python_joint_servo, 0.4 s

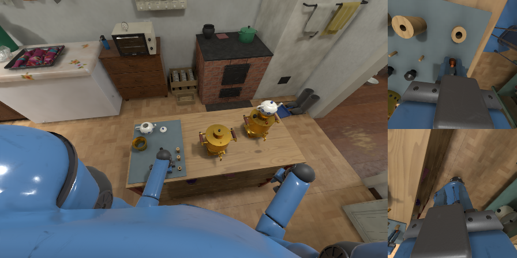R joints 26 -5 112 0 -103 5, 385 -364 170, 7 -4 -100, -52 -85 -1, 32. L joints 7 -11 93 0 -81 -75, 350 247 25, 0 0 -100, -93 -38 0, 17. Torso joints 832. Base. Head 14 56. Camera 100 18 947, 55 14 -83, 25 -97 0
right.servo_j([0.453, -0.080, 1.957, -0.002, -1.801, 0.094])
right.gripper.move(0.032)
left.servo_j([0.116, -0.200, 1.617, 0.000, -1.419, -1.300])
left.gripper.move(0.017)
torso.move(0.832)
base.move(0.000, 0.000, 0.000)
head.move(0.251, 0.971)

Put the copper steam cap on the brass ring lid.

right.servo_j([0.453, -0.079, 1.955, -0.002, -1.800, 0.094])
left.servo_j([-0.018, -0.189, 1.775, -0.020, -1.591, -1.071])
left.gripper.move(0.000)
